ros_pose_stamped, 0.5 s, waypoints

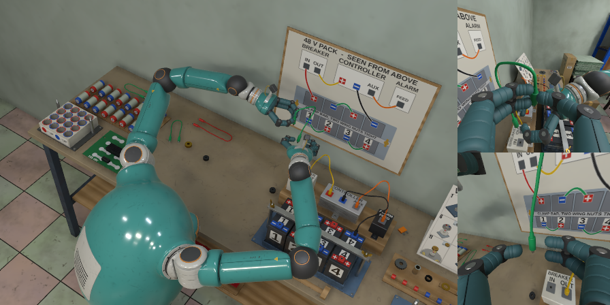R 618 39 333, 56 77 -31, 78 -61 -12, 31, tips 0 -25 130, 12 23 130, -12 23 130. L 580 38 446, 56 -80 -23, -82 -58 -1, 4, tips 0 12 130, 12 -8 131, -12 -10 132. Base. Camera -250 -936 1603, 35 59 -73, 89 -46 5
right_pose: {position: {x: 0.6184, y: 0.0385, z: 0.3326}, orientation: {x: -0.743, y: -0.321, z: -0.505, w: 0.299}}
right_gripper: {position: 0.0310}
right_thumb: {thumb_x: 0.0000, thumb_y: -0.0247, thumb_z: 0.1298}
right_index: {index_x: 0.0115, index_y: 0.0233, index_z: 0.1304}
right_middle: {middle_x: -0.0115, middle_y: 0.0234, middle_z: 0.1304}
left_pose: {position: {x: 0.5797, y: 0.0384, z: 0.4463}, orientation: {x: 0.695, y: -0.363, z: 0.551, w: 0.284}}
left_gripper: {position: 0.0039}
left_thumb: {thumb_x: 0.0000, thumb_y: 0.0120, thumb_z: 0.1302}
left_index: {index_x: 0.0115, index_y: -0.0079, index_z: 0.1315}
left_middle: {middle_x: -0.0115, middle_y: -0.0102, middle_z: 0.1316}
base: {forward: 0.0000, left: 0.0000, turn_left: 0.000}

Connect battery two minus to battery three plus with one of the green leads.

right_pose: {position: {x: 0.6294, y: 0.0545, z: 0.3327}, orientation: {x: -0.759, y: -0.317, z: -0.480, w: 0.306}}
right_gripper: {position: 0.0172}
right_thumb: {thumb_x: 0.0000, thumb_y: -0.0191, thumb_z: 0.1297}
right_index: {index_x: 0.0115, index_y: 0.0140, index_z: 0.1304}
right_middle: {middle_x: -0.0115, middle_y: 0.0140, middle_z: 0.1304}
left_pose: {position: {x: 0.5799, y: 0.0377, z: 0.4461}, orientation: {x: 0.695, y: -0.364, z: 0.551, w: 0.284}}
left_gripper: {position: 0.0000}
left_thumb: {thumb_x: 0.0000, thumb_y: -0.0062, thumb_z: 0.1171}
left_index: {index_x: 0.0115, index_y: 0.0070, index_z: 0.1214}
left_middle: {middle_x: -0.0115, middle_y: 0.0067, middle_z: 0.1215}
base: {forward: -0.0007, left: -0.0003, turn_left: 0.000}
